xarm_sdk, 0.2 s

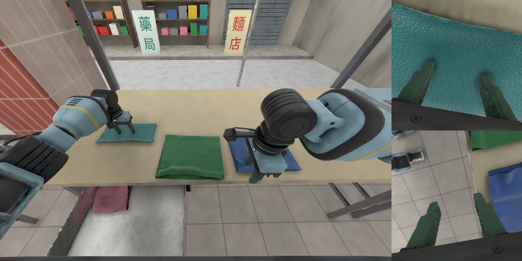R 384 -161 962, 0 0 -100, 100 -1 0, 46. L 682 364 823, 8 -1 -100, -3 100 -2, 61. Base. Head 0 45. Camera 194 0 1317, 71 0 -71, 0 -100 0
right.set_servo_cartesian([384.2, -160.8, 961.5, 179.7, -0.1, 89.5])
right.set_gripper_position(353)
left.set_servo_cartesian([682.4, 363.9, 822.7, -179.0, 4.4, -178.1])
left.set_gripper_position(468)
base.move(0.0, 0.0, 0.0)
head.move(-0.1, 45.0)

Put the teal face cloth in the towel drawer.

left.set_servo_cartesian([682.5, 364.0, 820.0, -179.0, 4.4, -178.1])
base.move(-0.3, 0.0, 0.0)
head.move(-0.2, 45.0)
